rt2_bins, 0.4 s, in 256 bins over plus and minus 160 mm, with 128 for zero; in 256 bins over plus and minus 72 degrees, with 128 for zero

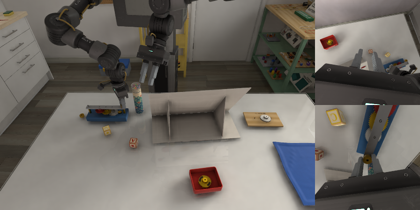R 419 -70 90, 0 0 -100, -73 -68 0, 25. L 541 124 344, 56 -16 -81, -28 -96 0, 29. Base. Camera 1126 356 758, -72 -24 -65, -27 96 -5

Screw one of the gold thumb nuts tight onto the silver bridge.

0 128 128 128 128 128 59 162 128 128 128 128 128 128 187 128 128 128
